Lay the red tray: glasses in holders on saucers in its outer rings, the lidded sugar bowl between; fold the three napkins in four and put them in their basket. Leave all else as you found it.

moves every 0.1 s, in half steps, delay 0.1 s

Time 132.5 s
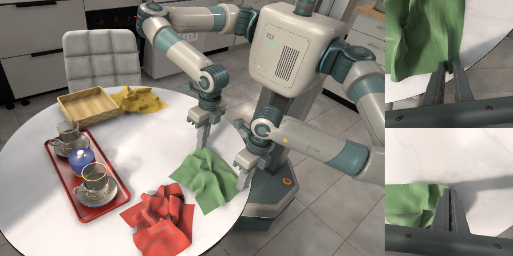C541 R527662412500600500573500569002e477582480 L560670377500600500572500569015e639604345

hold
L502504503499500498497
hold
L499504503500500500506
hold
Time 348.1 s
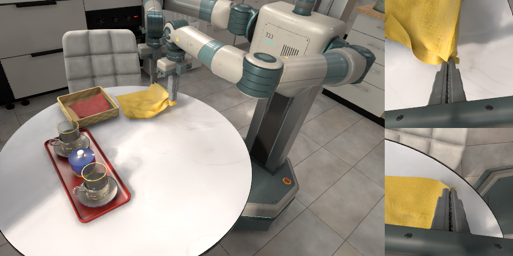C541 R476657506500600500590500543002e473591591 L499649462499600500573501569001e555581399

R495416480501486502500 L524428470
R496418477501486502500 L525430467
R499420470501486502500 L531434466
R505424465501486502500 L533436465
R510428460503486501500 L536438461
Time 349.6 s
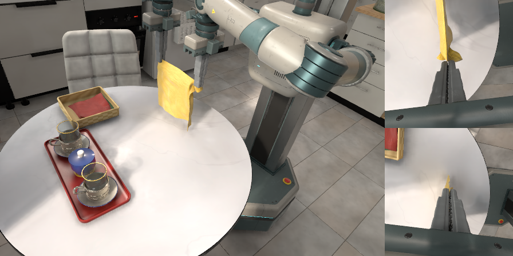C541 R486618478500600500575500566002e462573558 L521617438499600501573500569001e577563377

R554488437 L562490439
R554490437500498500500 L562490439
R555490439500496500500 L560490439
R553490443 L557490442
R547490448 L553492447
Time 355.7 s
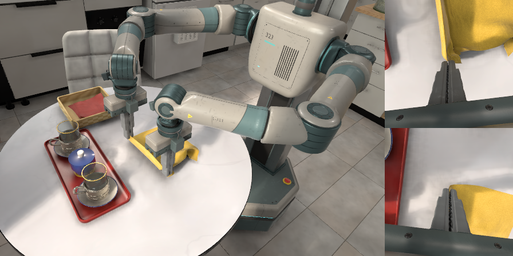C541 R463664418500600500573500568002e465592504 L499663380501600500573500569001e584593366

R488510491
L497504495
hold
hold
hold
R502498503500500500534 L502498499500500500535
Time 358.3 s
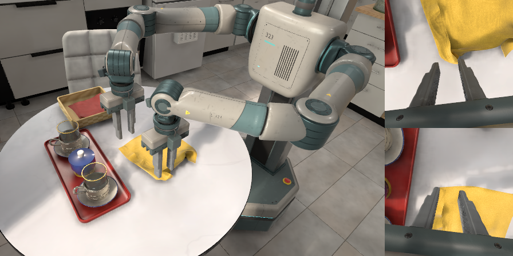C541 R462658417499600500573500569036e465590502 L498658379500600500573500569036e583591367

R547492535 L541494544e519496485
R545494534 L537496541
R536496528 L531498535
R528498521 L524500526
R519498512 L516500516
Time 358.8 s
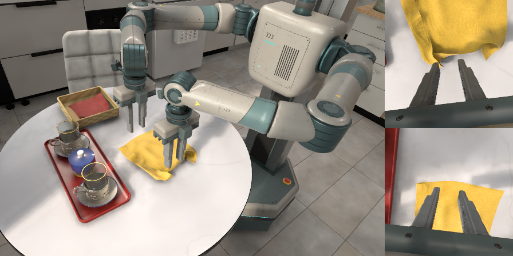C541 R470656424499600500573501569036e463589509 L505656387499600500573501569036e587590364

R511498507
hold
hold
hold
R502502499
R503508498
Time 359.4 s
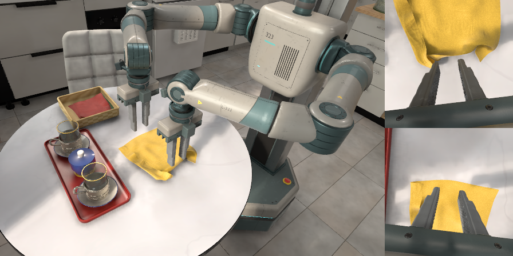C541 R472656425499600500573500569036e463589510 L506657389500600500573500569036e588590363

R503516498
R503522498500498500500
R503528498
R503530498
R503532498
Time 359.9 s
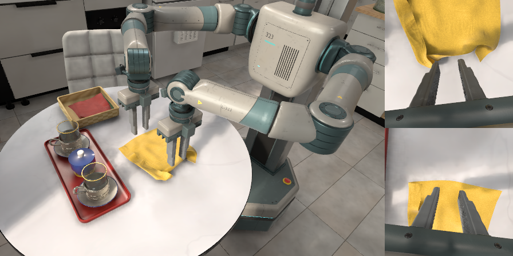C541 R473661425500600500572500569036e463591509 L506657389500600500573500569036e588590363

R503532498499500498500
R504532500
R503530501
R503524501
R502516499
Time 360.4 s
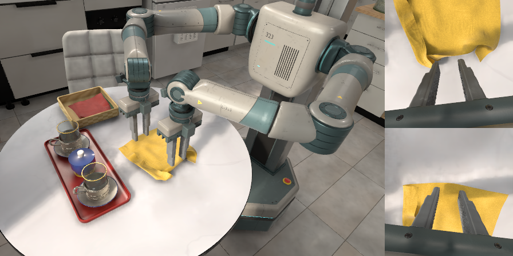C541 R473668424501600500572499569036e463595509 L506657389500600500573500569036e588590363

R502508499
hold
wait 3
R503500501
R503504501
R503506501
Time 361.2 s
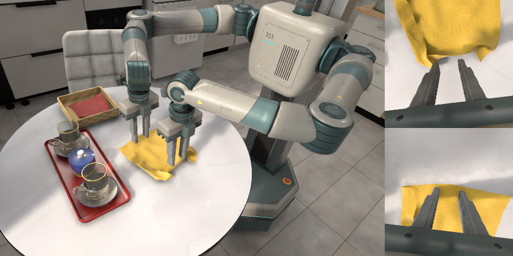C541 R473670424501600500572500569036e463596509 L506657389500600500573500569036e588590363

R501506502501500502488
L503498501
hold
hold
hold
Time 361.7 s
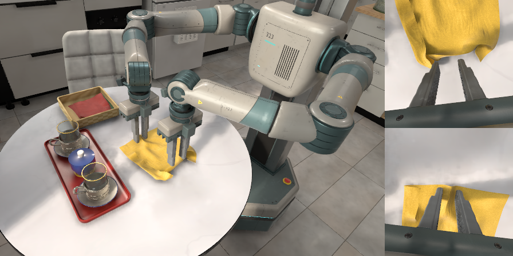C541 R473670424500600500572500569024e464597509 L507657389500600500573500569036e588590363

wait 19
R501506502
hold
hold
R501504502
hold
hold
hold
hold
hold
hold
hold
hold
R503506501
hold
R501504502
hold
hold
hold
hold
hold
hold
R503506501
hold
R503504501
hold
hold
R501504502499500498490
R501504502499500498490
R502504503500500500497
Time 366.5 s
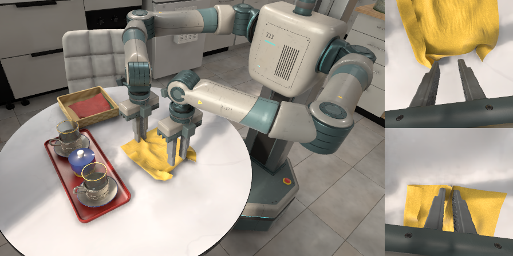C541 R473670424500600500572500569014e464597508 L507657389500600500573500569036e588591363

hold
R502506503500500500494
R503504501500500500494
hold
hold
hold
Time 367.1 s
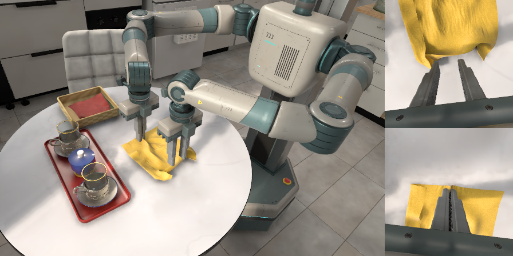C541 R473670424500600500572500569002e463597509 L507657389500600500573500569036e588590363

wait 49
R498502505 L499498503
R496498509 L497498506
R493494516502502499500 L494498510
R489490520 L493498516
R486488524 L490498519
R481488527 L489498520
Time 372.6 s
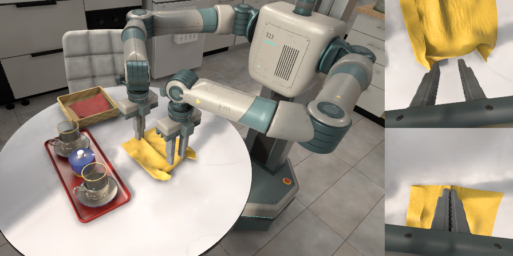C541 R472670426500600501573499569002e463596510 L505657390500600500573500569036e587591364

R480492530 L487498521
R478496531 L487498521
R479498532 L487498521
R478498533 L487498521
R479498532 L487498521
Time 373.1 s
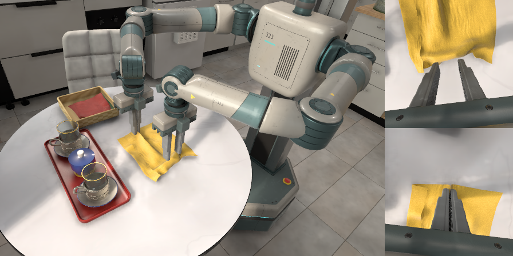C541 R467669432500600501573499569002e462596517 L502657395500600500573500569036e583591367

R478498531 L487498521
R480498530 L489498520
R483498526 L489498518
R485498522 L492498514
R491498517 L494498510
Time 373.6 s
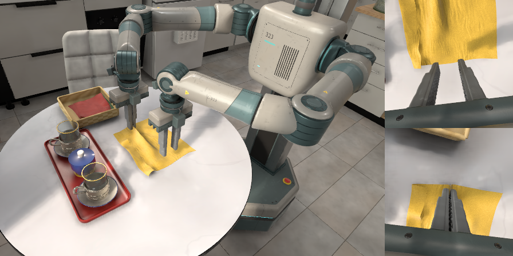C541 R462669438500600501573499569002e460596523 L499657399500600500573500569036e579591369

R494498510
hold
hold
L503498501
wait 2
L501504502
L498508501
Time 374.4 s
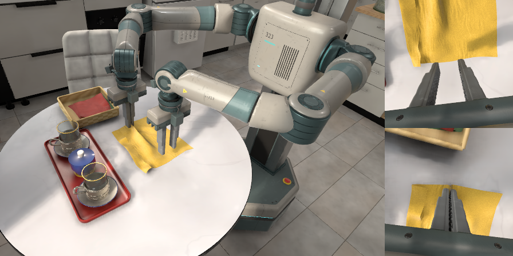C541 R461669440500600501573499569002e460596525 L498657400500600500573500569036e578591370

L495516503
L492520502
L490526503
L490530503e483512514
L490532503e485514513
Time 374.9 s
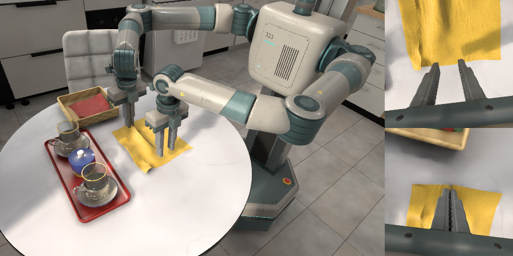C541 R460669440500600501573499569002e460596525 L497660400500600500573500569036e577593372

Re501502497 L493532504
R503496501 L497532502
L500528500
L502524499500500500500
L502518499
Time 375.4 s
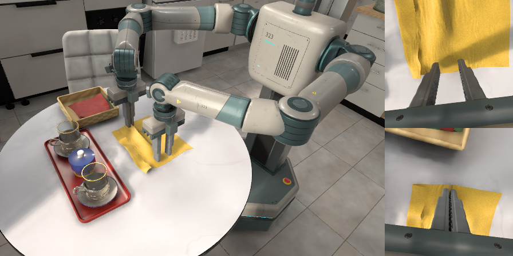C541 R461669440500600501573499569002e460596525 L495667401500600500573500569036e575595373

hold
hold
L503500501
hold
hold
hold
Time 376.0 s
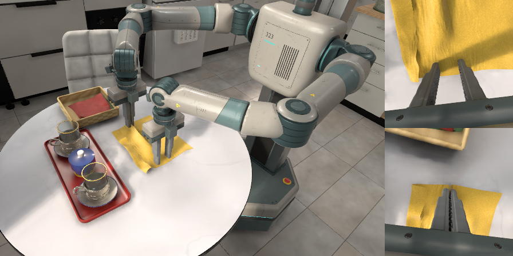C541 R461669440500600501573499569002e460596525 L495670401500600500573500569036e575597373

hold
L503500501
L503502501
L503506501
L503508501500500500490
L503508501500500500490
L503506501500500500497
hold
L503506501500500500490
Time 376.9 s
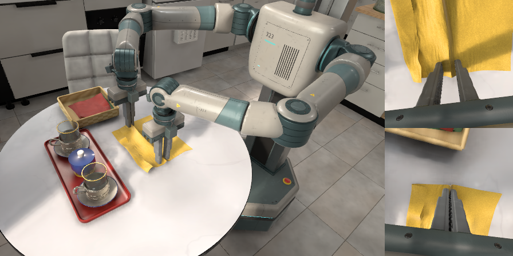C541 R461669441500600501573499569002e460596525 L495670401500600500573500569023e575597374

L503504501
L503504501500500500497
hold
L503504501500500500495
L504504500500500500495
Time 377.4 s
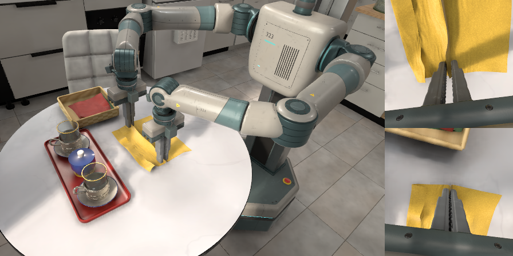C541 R461669441500600501573499569002e460596525 L495670401500600499573500569011e575597374

hold
hold
hold
L502506499
hold
hold
L502504499
hold
hold
hold
hold
hold
hold
hold
L503506498
hold
hold
L502504499
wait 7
L503506498
hold
hold
L502504499
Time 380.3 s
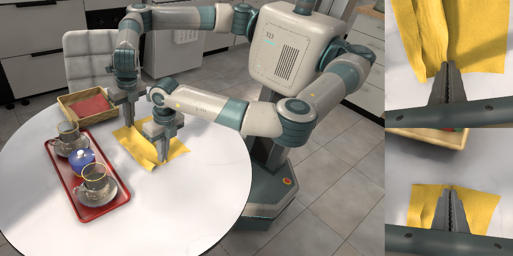C541 R461669441500600501573499569002e460596525 L495670401500600500573500569002e575597374

hold
hold
hold
hold
hold
hold
L503506498
hold
hold
L502504499
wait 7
L503506498
hold
L503504498
hold
hold
hold
R503490498 L504498500
R503482498 L504488500
R503470498 L506474499
R503460498 L506460499
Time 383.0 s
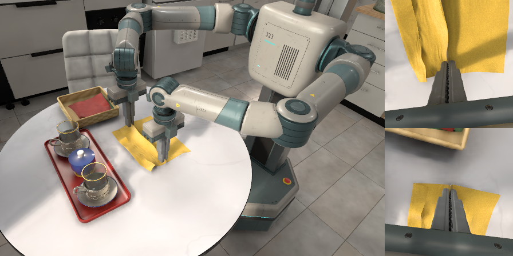C541 R461667440500600501573499569002e460595525 L495669401500600500573500569002e575597373

R503450498 L506448499
R504444495 L508442498
R506442494 L508440498
R506442494498500501500 L510440497
R505442493 L508440498
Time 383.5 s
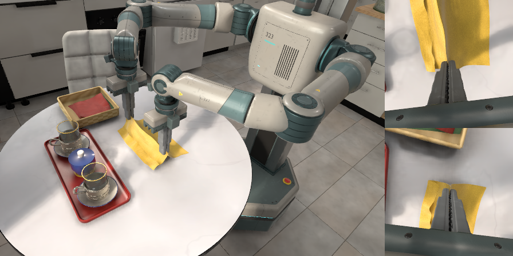C541 R461657439500600501573499569002e460591524 L496659401500600499573500569002e576592372

R505442493 L509440495
R507444487 L508442491
R508446482 L512444484502500499500
R510448476 L512446477e514468492
R511450471e507472468 L513448474
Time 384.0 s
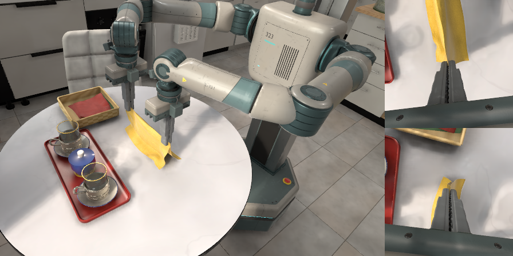C541 R462646437500600500573500569002e460585523 L497647399500600500572500569002e578586371

R511454471 L512452473
R510458473 L513456474
R509466479 L511464478
R507474484 L509472483
R506482490
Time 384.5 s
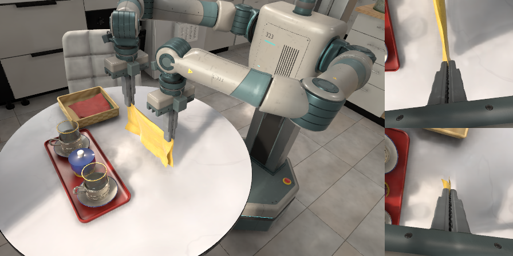C541 R463637432500600500573500569002e462580517 L499638393500600500573499569002e580579369

L504492495
hold
hold
hold
hold
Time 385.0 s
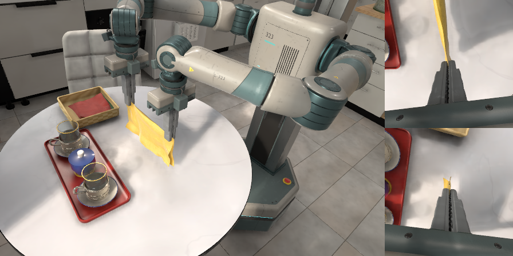C541 R464636431500600500573500569002e462579515 L500637393501600500573499569002e581578369

hold
hold
hold
hold
L504498500
